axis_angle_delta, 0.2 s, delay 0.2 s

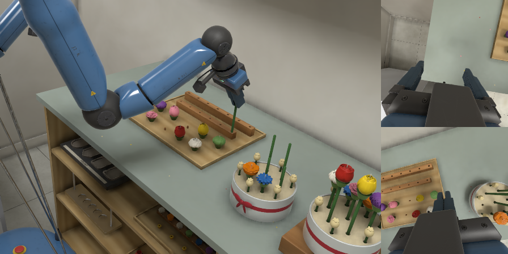R 559 -392 209, 50 -4 -86, -9 -100 0, 6. L 400 238 194, 41 3 -91, -2 -100 -4, 94. Base. Camera -297 -1005 739, 63 58 -52, 71 -70 8

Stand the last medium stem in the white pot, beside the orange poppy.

right position: -4.5 -8.9 -0.1; rotation: -0.70 0.30 -0.64 0.2; gripper: 0.0
left position: 0.0 0.0 0.0
base: 0.0 0.0 0.0
